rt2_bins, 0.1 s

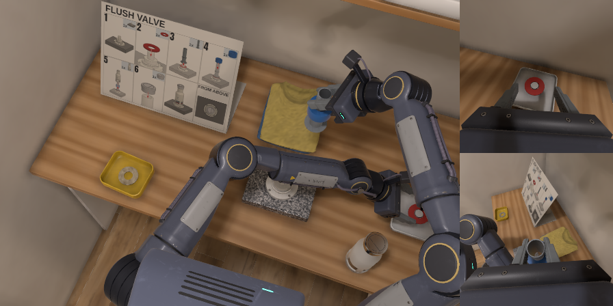R 555 -26 395, 18 67 -72, 96 -26 0, 29. L 518 -340 80, 14 -78 -61, -98 -19 1, 74. Camera -38 -40 1310, 40 15 -91, 34 -94 -1

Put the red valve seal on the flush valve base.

0 128 128 128 128 128 128 254 129 122 127 128 129 126 76
